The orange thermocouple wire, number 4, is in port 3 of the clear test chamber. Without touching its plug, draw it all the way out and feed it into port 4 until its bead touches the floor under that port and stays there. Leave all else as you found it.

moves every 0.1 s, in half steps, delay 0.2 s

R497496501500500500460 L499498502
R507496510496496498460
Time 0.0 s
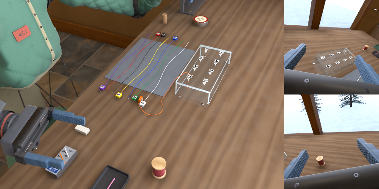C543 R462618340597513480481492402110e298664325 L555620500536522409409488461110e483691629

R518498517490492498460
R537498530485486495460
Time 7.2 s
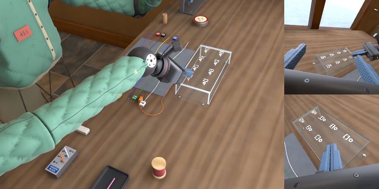C543 R536653437572556542550500414000e407615324 L555620501536522409409488461110e483690629

R496448498
R496448498
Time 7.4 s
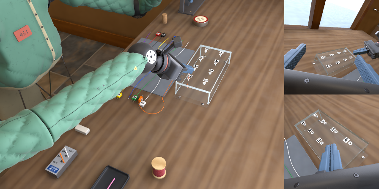C543 R536648437572556542550500414000e407612324 L555620501536522409409488461110e483690629

R500446500
R507450508e517472512
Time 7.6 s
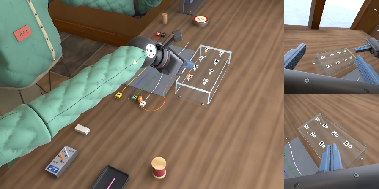C543 R536643437572556542550500414000e407609324 L555620501536522409409488461110e483690629

R520458518e527474517
R537476530501500498500
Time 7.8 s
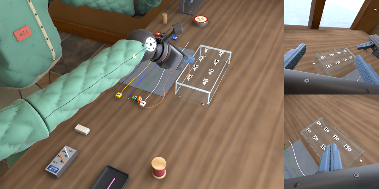C543 R536638437572556542550500414000e408606325 L555620501536522409409488461110e483690629

R552494539503500497500
R561504545 L498496499
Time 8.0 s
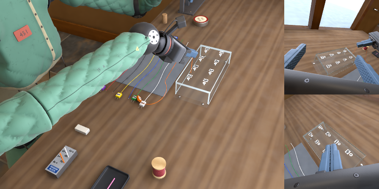C543 R540635440572556542551500414000e411603328 L555620501536522409409488461110e483690629

R561506545502500496500
R558504546
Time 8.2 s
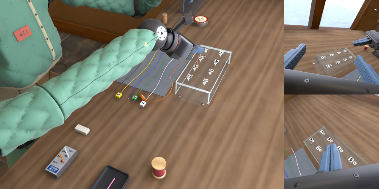C543 R547636445572555543551501414000e418604332 L555620501536522409409488461110e483690629

R555504543502500496500
R545502536
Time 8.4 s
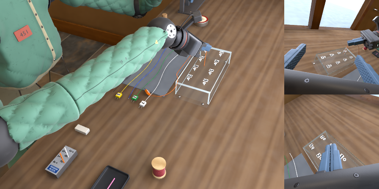C543 R553637450572554543551500414000e425605336 L555620501536522409409488461110e483690629

R534502527
R517498515
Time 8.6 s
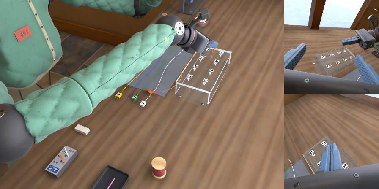C543 R559638454573553543551500414000e430606340 L555620501536522409409488461110e483690629

R503498503501500498500 L496496498
hold
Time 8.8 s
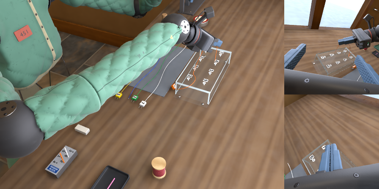C543 R561638456573553543551500414000e432607342 L555620501536522409409488461110e483690629

hold
hold
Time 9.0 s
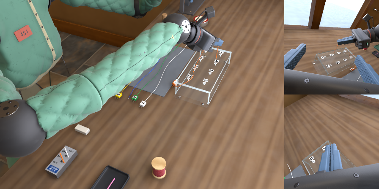C543 R561638455573553543551500414000e432607342 L555620501536522409409488461110e483690629

R497496501
hold
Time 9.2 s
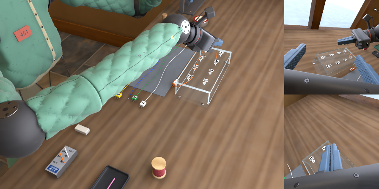C543 R561638456573553543551500414000e432607342 L555620501536522409409488461110e483690629

hold
hold
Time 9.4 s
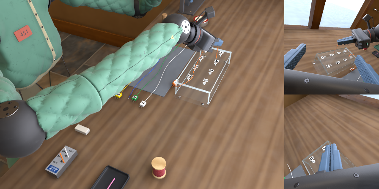C543 R561638456573553543551500414000e432607342 L555620501536522409409488461110e483690629

hold
hold
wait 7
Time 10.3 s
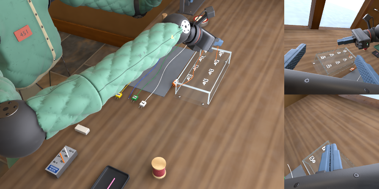C543 R561638456573553543551500414000e432607342 L555620501536522409409488461110e483690629

hold
R498504499
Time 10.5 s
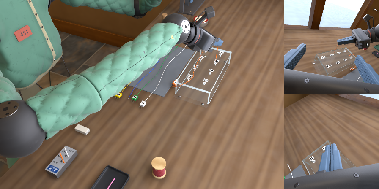C543 R561638456573553543551500414000e432607342 L555620501536522409409488461110e483690629

R500510500
R498514499
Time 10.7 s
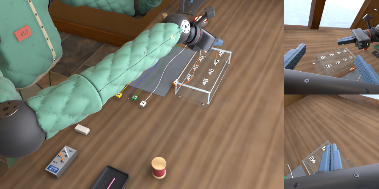C543 R561638456573553543551500414000e432607342 L555620501536522409409488461110e483690629

R498510499
R496510498
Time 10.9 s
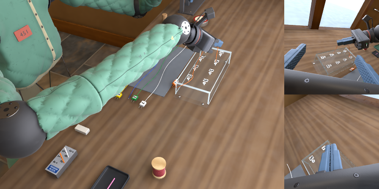C543 R562640456573553543551500414000e432608342 L555620501536522409409488461110e483690629

R496510498
R496510498
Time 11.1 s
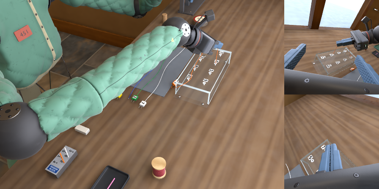C543 R562641456573553543551500414000e432609342 L555620501536522409409488461110e483690629

R498510499
hold
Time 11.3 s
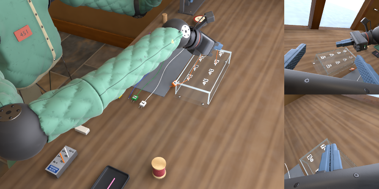C543 R561642455573553543551500414000e432610342 L555620501536522409409488461110e483690629

hold
hold
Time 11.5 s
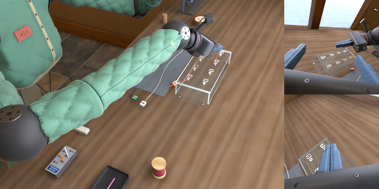C543 R562644456573553543551500414000e433611342 L555620501536522409409488461110e483690629

hold
hold
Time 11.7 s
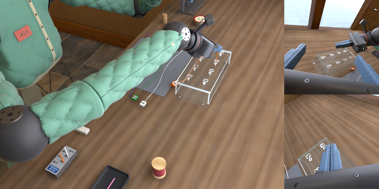C543 R562644456573553543551500414000e433611342 L555620501536522409409488461110e483690629

R495506502494500499500
R493516506486500498500
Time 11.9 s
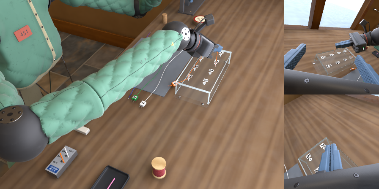C543 R562644456573553543551500414000e433611342 L555620501536522409409488461110e483690629

R494524508482500496500
R496528505479500497500
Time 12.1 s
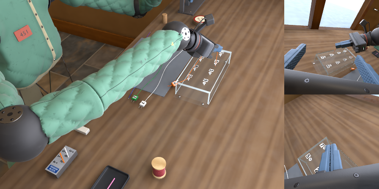C543 R561645456573554542551497414000e433610342 L555620501536522409409488461110e483690629

R497530503479500497500
R497526503479500497500
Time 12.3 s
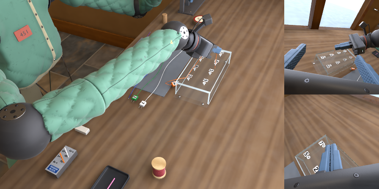C543 R561648457574555538551491414000e435610344 L555620501536522409409488461110e483690629

R496522500484500497500
R496514498488500497500
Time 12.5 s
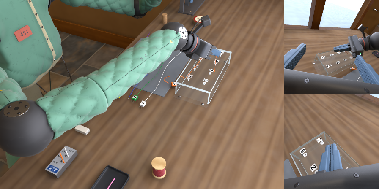C543 R561651457575557534551484415000e436609345 L555620501536522409409488461110e483690629

R497508497494500499500
R497506497
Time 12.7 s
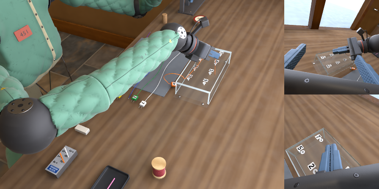C543 R561654457575558530550479416000e437609345 L555620501536522409409488461110e483690629

hold
hold
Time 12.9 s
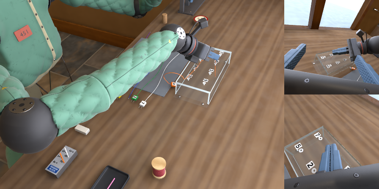C543 R561655457575559529551477417000e437609346 L555620501536522409409488461110e483690629

R498498499
hold
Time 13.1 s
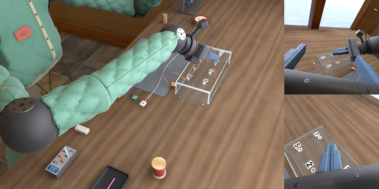C543 R561655457575559529551477417000e437609346 L555620501536522409409488461110e483690629

hold
hold
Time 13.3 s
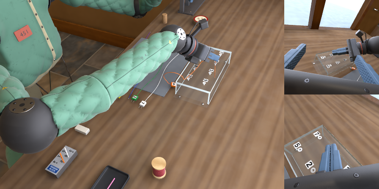C543 R561655457575559529551477417000e437609346 L555620501536522409409488461110e483690629

hold
hold
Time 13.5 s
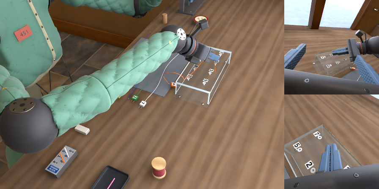C543 R561655457575559529551477417000e437609346 L555620501536522409409488461110e483690629

hold
hold
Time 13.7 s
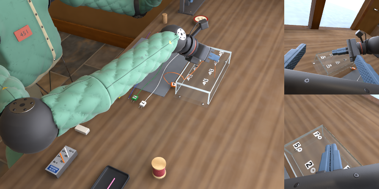C543 R561655457575559529551477417000e437609346 L555620501536522409409488461110e483690629

hold
hold
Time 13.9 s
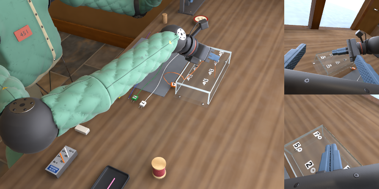C543 R561655457575559529551477417000e437609346 L555620501536522409409488461110e483690629

R496496498500500500526
hold
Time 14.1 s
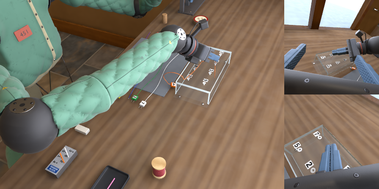C543 R561655457575559529551477417000e437609346 L555620501536522409409488461110e483690629

hold
hold
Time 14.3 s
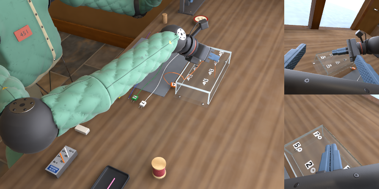C543 R561655457575559529551477417006e437609346 L555620501536522409409488461110e483690629

hold
hold
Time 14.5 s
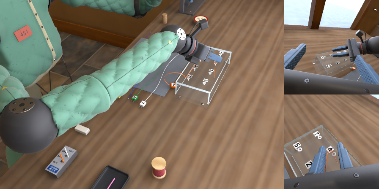C543 R561655457575559529551477417026e437609346 L555620501536522409409488461110e483690629

hold
hold
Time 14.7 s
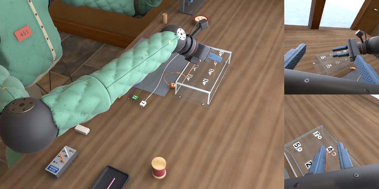C543 R561655457575559529551477417026e437609346 L555620501536522409409488461110e483690629

R496482505
R493466510
R491456511
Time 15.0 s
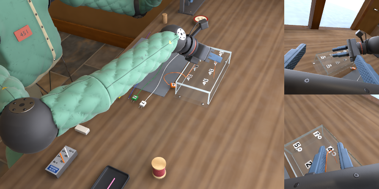C543 R561654457575559529551477417026e437608346 L555620501536522409409488461110e483690629

R488454508
R478446501
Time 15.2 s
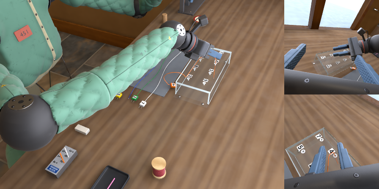C543 R560650458575559529551477417026e437606346 L555620501536522409409488461110e483690629

R468438494
R460434486
